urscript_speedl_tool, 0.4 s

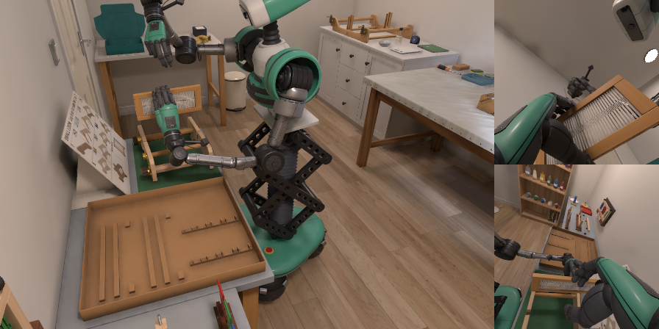R -279 354 1235, 22 98 3, 1 3 -100, 40, tips 15 20 124, 23 74 125, 6 74 125, -10 40 66, -21 39 60. L -289 483 1161, -38 -7 92, -3 100 6, 96, tips 15 11 123, 21 -103 125, 4 -101 126, -12 -101 122, -28 -97 106. Base. Camera 750, 0 54 84, 100 0 0

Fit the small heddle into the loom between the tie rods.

speedl(in_tool([0.061, 0.079, 0.012, 0.03, -0.35, -0.61]), a=5) # right
rq_move(150) # right
set_thumb([0.000, 0.000, 0.000]) # right
set_index([0.000, 0.000, 0.000]) # right
set_middle([0.000, 0.000, 0.000]) # right
set_ring([0.000, 0.000, 0.000]) # right
set_little([0.000, 0.000, 0.000]) # right
speedl(in_tool([0.000, 0.000, 0.000, 0.00, 0.00, 0.00]), a=5) # left
rq_move(35) # left
set_thumb([0.000, 0.000, 0.000]) # left
set_index([0.000, 0.000, 0.000]) # left
set_middle([0.000, 0.000, 0.000]) # left
set_ring([0.000, 0.004, 0.002]) # left
set_little([0.000, 0.000, 0.000]) # left
set_base([0.000, 0.000, 0.000])
